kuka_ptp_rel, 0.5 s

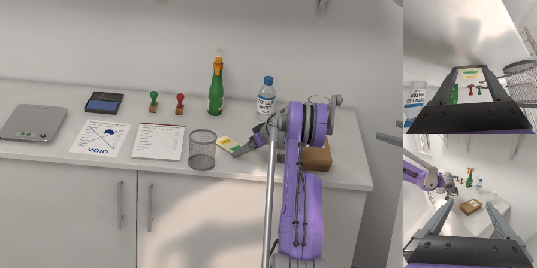R joints 12 0 122 85 58 83, 487 -82 233, 67 72 -19, 73 -68 6, 80. L joints 0 40 116 -37 54 60, 674 296 16, 48 49 -73, -72 70 0, 59. Torso joints 268. Camera -1095 336 1088, 86 5 -50, 8 -100 5

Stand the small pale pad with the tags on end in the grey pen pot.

L: PTP_REL {A1 0.55, A2 -2.71, A3 -2.72, A4 0.17, A5 0.02, A6 -5.08}
L: GRIP(49.0)
